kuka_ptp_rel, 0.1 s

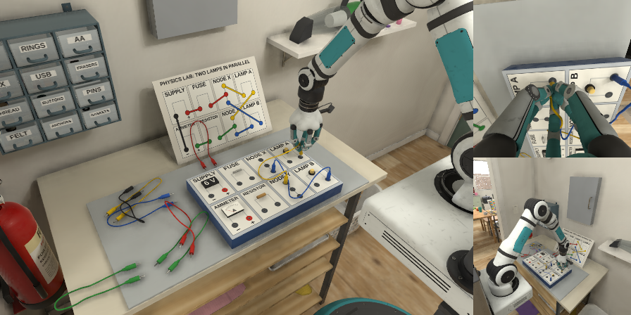R joints -4 34 112 0 34 -120, 549 33 104, 1 0 -100, -54 84 0, 3, tips 0 -10 148, 12 -5 149, 5 4 144, -2 12 148, -11 -4 148. Torso joints 729. Base. Camera -129 710 811, 66 -41 -63, -52 -85 1

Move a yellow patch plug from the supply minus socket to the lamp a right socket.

PTP_REL {A1 -0.07, A2 0.04, A3 -0.12, A4 -0.01, A5 0.08, A6 0.07}
GRIP(0.0)
